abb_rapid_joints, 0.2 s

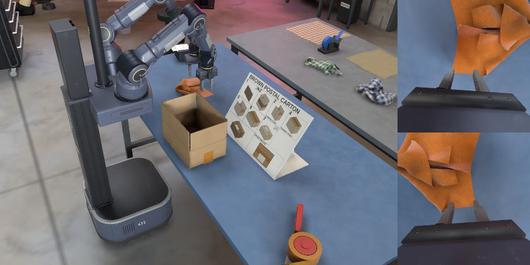R joints -11 62 2 88 -35 39 -51, 508 -73 42, 0 0 -100, 100 4 0, 45. L joints -23 65 -23 85 1 36 -91, 527 101 43, 0 0 -100, -98 21 0, 45. Torso joints 590. Base. Camera -367 -1591 1083, 38 69 -61, 88 -47 1
T_ROB_R: MoveAbsJ [-10.6,62.4,2.0,87.6,-34.8,39.4,-51.4], vmax, fine, tool0;
T_ROB_R: g_MoveTo 45.0;
T_ROB_L: MoveAbsJ [-23.2,64.7,-22.6,84.9,1.4,36.2,-91.2], vmax, fine, tool0;
T_ROB_L: g_MoveTo 44.6;
Set_torso [589.8];
Set_base [0.0,0.0,0.0];

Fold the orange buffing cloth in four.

T_ROB_R: MoveAbsJ [-10.0,64.8,2.0,86.8,-36.6,38.0,-54.1], vmax, fine, tool0;
T_ROB_L: MoveAbsJ [-21.8,66.9,-21.4,84.3,0.2,34.5,-93.6], vmax, fine, tool0;
